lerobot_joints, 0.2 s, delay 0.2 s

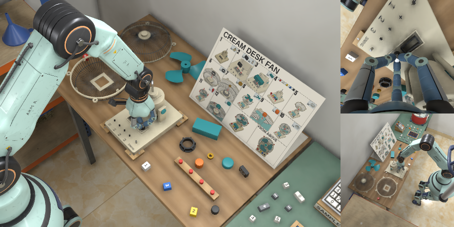R joints -3 37 110 -2 26 -12, 444 18 56, -1 -1 -100, 96 28 -1, 7, tips 0 -12 146, 10 5 146, -10 5 146. Torso joints 278. Base. Camera 10 -602 1168, 39 43 -81, 74 -67 0
{"j1.pos": -2.6, "j2.pos": 36.8, "j3.pos": 110.3, "j4.pos": -2.5, "j5.pos": 25.6, "j6.pos": -11.5, "grip.pos": 5, "thumb_x.pos": 0.0, "thumb_y.pos": -11.8, "thumb_z.pos": 145.9, "index_x.pos": 9.9, "index_y.pos": 5.2, "index_z.pos": 145.9, "middle_x.pos": -10.0, "middle_y.pos": 5.2, "middle_z.pos": 145.9, "t1.pos": 278.0, "forward.pos": 0.0, "left.pos": 0.0, "turn_left.pos": 0.0}

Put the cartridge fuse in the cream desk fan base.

{"j1.pos": -2.6, "j2.pos": 37.4, "j3.pos": 110.2, "j4.pos": -2.5, "j5.pos": 25.1, "j6.pos": -11.5, "grip.pos": 0, "thumb_x.pos": 0.0, "thumb_y.pos": -4.6, "thumb_z.pos": 142.7, "index_x.pos": 0.9, "index_y.pos": 0.1, "index_z.pos": 140.9, "middle_x.pos": -0.9, "middle_y.pos": 0.1, "middle_z.pos": 140.9, "t1.pos": 278.0, "forward.pos": 0.0, "left.pos": 0.0, "turn_left.pos": 0.0}
